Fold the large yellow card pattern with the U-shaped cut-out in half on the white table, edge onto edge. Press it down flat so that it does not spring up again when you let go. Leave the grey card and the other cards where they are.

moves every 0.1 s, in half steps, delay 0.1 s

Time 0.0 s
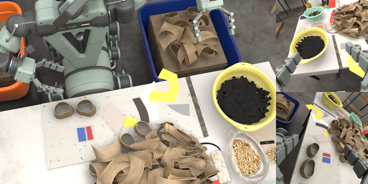C565 R441744372586550493515463408116e339783374 L582730409521552417403500476116e549746528

hold
R500496500 L500496500
R500486500e500486500 L500486500e500486500
R500472500e499472503 L500472500e498470501
R500460500e499460503 L500460500e498460501
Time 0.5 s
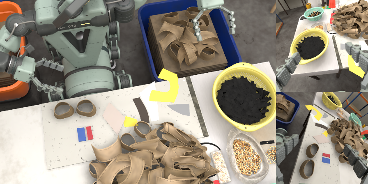C565 R441742372586550493514463408116e340782373 L582727409521552417403500476116e549745528

R500452500e501452497 L500452500e502454499
R500448500e502448493 L500446500e503452497
R500454500e502454495 L500454500e503458497
R500460500e500460500 L500462500e500462500
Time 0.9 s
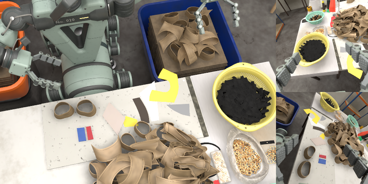C565 R441730372586550493515463408116e340769372 L582715409521552417403500476116e550732527

R500460500e499462503 L500462500e498460501
R500458500e500460500 L500458500e500458500
R500460500e500460500 L500460500e500460500
R500462500e500462500 L500462500e500460500
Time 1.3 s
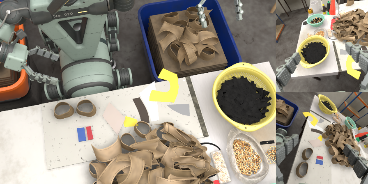C565 R441721372586550493514463408116e340762372 L582707409521552417403500476116e550726527

R500462500e498462501 L500462500e500462500
R500462500e498462501 L500462500e500462500
R500464500e501464502 L500464500e498464501
R500472500e498470507 L500472500e495464504
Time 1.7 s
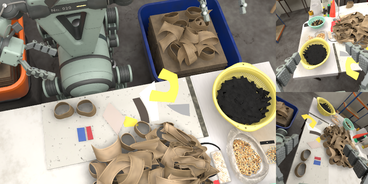C565 R441713372586550493515463408116e340753373 L582699409521552417403500476116e550717527

R500484500e496482508 L500484500e495476504
hold
hold
R510502499501498502460 L496504501500502500460
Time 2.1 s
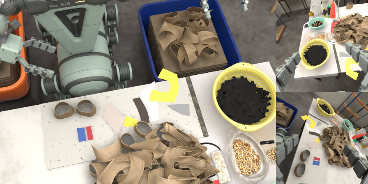C565 R441710372586550493515463408116e339749374 L582696409521552417403500476116e549712528

R525508498501496502460 L491514505502504499460
R547516496503494503460 L486530509502510499460
R566524494504492507500 L479542512504514501500
R582532493505492509460 L475556515506518500500
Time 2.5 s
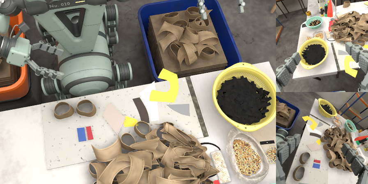C565 R451714371585553499520466408097e347749368 L578702411515553417402501483112e547716530

R590538490505490509460 L475562519506520500460
R592542490505488509460 L475564519506520500460
R592542490505488509460 L477566519508520499460
R592544490505490509460 L476566517508520499460
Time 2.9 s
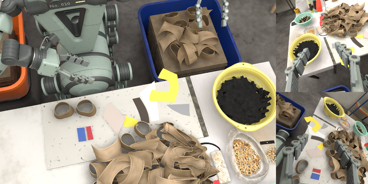C565 R471723369580559509531472409069e364749360 L573717415503557418400503498058e541724533

R592546490505490509460e581512485 L476566517506520500460e481532507
R589548488505490509460 L479566518506518500460e480532505
R589550488507488508460 L480566515508518499471e484526503
R587550489507488508471 L478566516508520499500
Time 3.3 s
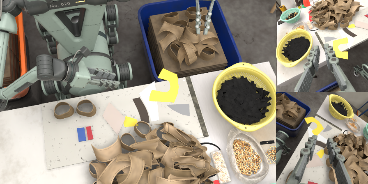C565 R489732367575564517540478411022e378751358 L569730419493560420401503511007e537730535

R588552491505490509500 L479568513508520499500
R586554492504490507500 L481568513508520499500
R585556490505490509500 L480568511506520500500
R584558492505490509500 L482566508506520500500e496516499
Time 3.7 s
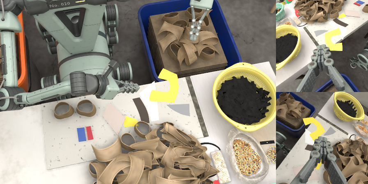C565 R508744365568568527549485414000e394751357 L564745421481564426404503526000e534734536

R581560495505490509500 L481568507508520499500e501512497
R579564496505490509500 L480568505508520499500e505508496
R575566497504490507500 L482566502506518500500e508506493
R563564499504490507500 L485560499506516500500e512506492
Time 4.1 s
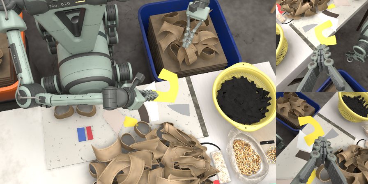C565 R526758363560571536558493418000e412750359 L559761423471568432409501541000e533737535

R551560501504492507500 L488554496506516498500e518500490
R539552503504494505500 L490544495504512499500e516498490
R527542505501496504500 L492532494504510499500e514498493
R515528506501498502500 L494520494e511500494
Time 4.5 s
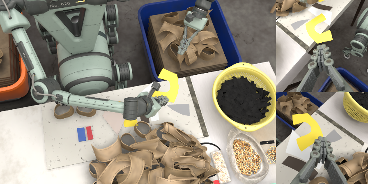C565 R537771364554573543563499422000e425749364 L557772422464570438414500551000e536738533

R508518504500498500500 L497512497502502499500
hold
hold
R500500500
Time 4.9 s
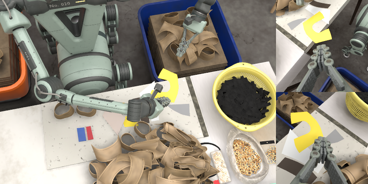C565 R538774365553573544564500423000e428749366 L556774421463571440415500553000e538738532

hold
L499502498
R504504505 L499504498e506490498
R510510509 L499508496e508480499
R518518515 L498516494e508478499
R522522520 L496524493e509482497
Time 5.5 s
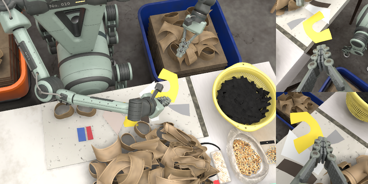C565 R540776366553573544564500423000e429750367 L556776420463571440415500553000e539734533

R522526522500502500500 L495530491e511480496
R518526517 L496530489500500500500e516474497
R515524514 L496530489e515484495
R510522509 L495532491e512496492
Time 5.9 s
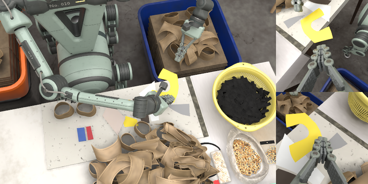C565 R544782370553573543563500423000e432752370 L555782418463571440415500553000e542730532

R506520504 L495532491e513490494
R503520503 L495532491e518478492
R503520503 L495528491e518484490
R501516502 L496522493e513496489
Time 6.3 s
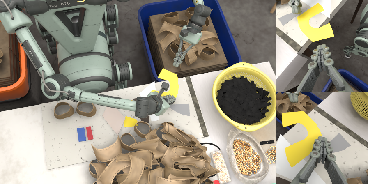C565 R546786371553573543563500423000e433754371 L554789416463571440415500553000e545728530

R500512500 L497516497
R499510498 L497510499500500500500
L499504498
hold
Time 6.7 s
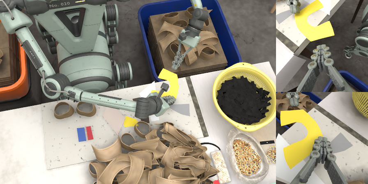C565 R546788372553573543563499423000e433754371 L553792415463571440415500553000e547727529

hold
L499502496
L497502491
L492502484
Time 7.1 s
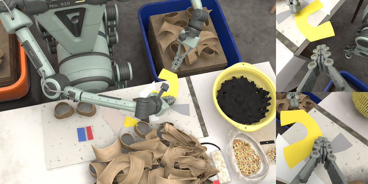C565 R546788372554572543563499423000e433755371 L553793414463571440415500553000e547728529

L491500480
L492496484
L494490487
L496482489500498500500
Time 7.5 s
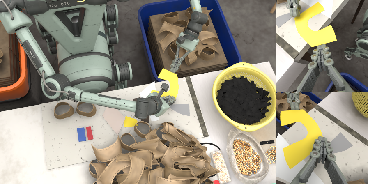C565 R546788372554572543563499423000e433755371 L551792411463571440415500553000e550727527

L497474491
L499472492500498500500
L501474491502494499500e498500501
L504478488504490499500e502494499
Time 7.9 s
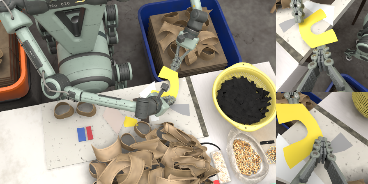C565 R546788372554572543563499423000e433755371 L550786409464571440414500551000e551725526

L509482484502486499500
L510490480502486499500
L509494478502488499500
L509496476502490499500
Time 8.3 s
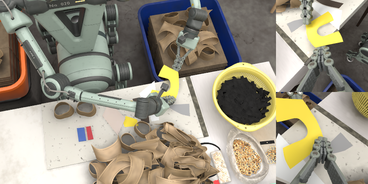C565 R546788372554572543563499423000e433754371 L552783405471573438409500542000e552723525

L508498474501490497500
L504500475502490499500
L500502477502490499500
L500502477502490499500
